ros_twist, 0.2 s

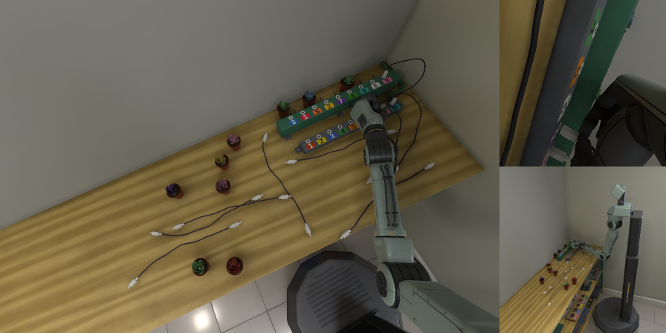R 648 -385 64, 26 -91 -32, 96 28 -1, 0, tips 22 45 129, 25 64 132, 8 53 85, -13 49 76. Base. Camera 347 191 840, 38 -8 -92, -45 -88 -11

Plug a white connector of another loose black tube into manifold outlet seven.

twist: {linear: {x: -0.007, y: -0.001, z: -0.037}, angular: {x: 0.00, y: 0.00, z: 0.00}}
gripper: {position: 0.000}
thumb: {thumb_x: 0.005, thumb_y: 0.005, thumb_z: -0.005}
index: {index_x: 0.005, index_y: -0.004, index_z: -0.004}
middle: {middle_x: 0.000, middle_y: 0.001, middle_z: -0.010}
ring: {ring_x: 0.000, ring_y: 0.000, ring_z: 0.000}
cmd_vel: {linear: {x: 0.000, y: 0.000}, angular: {z: 0.00}}
